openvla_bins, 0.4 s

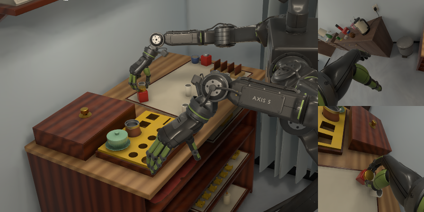R -79 -84 1962, 7 88 47, -88 28 -38, 29, tips 15 22 124, 24 67 125, 7 66 125, -10 43 56, -22 42 51. L 39 135 1097, 6 87 49, 98 -15 16, 96, tips 15 12 123, 21 -106 124, 4 -106 125, -13 -107 122, -28 -104 102. Base. Camera 1750, -6 -87 -49

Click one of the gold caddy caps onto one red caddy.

129 128 128 128 128 128 37 127 119 131 129 132 129 128 132 129 128 128 128 128 128 128 128 128 128 128 128 128 255 128 128 128 128 128 128 128 128 128 128 128 128 128 128 128 128 128 128
